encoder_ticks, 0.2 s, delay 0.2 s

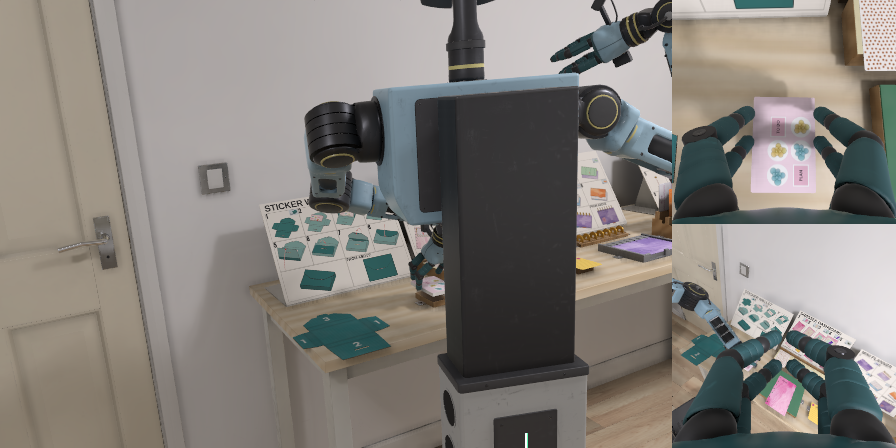R joints -2 56 90 143 -51 97 -95, 246 -291 1378, 77 55 -33, 64 -71 30, 4, tips 19 -10 131, 19 10 131, -19 10 131, -19 -10 131. L joints 62 3 -103 84 -147 83 19, 453 -40 865, 48 13 -87, 26 -97 0, 60, tips 19 38 131, 19 -38 131, -19 -42 131, -19 42 131. Torso joints 795. Base. Camera -906 363 1350, 97 -12 -22, -14 -99 -8
2028,2685,3075,3670,1463,3146,972,4,19,-10,131,19,10,131,-19,10,131,-19,-10,131,2754,2079,879,3004,377,2994,2267,60,19,38,131,19,-38,131,-19,-42,131,-19,42,131,795,0,0,2048

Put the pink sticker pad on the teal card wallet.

1973,2643,2889,3641,1502,3042,947,4,19,-9,131,19,10,131,-19,10,131,-19,-10,131,2819,2268,814,3241,344,2883,2131,60,19,38,131,19,-38,131,-19,-20,128,-19,20,128,795,0,0,2048
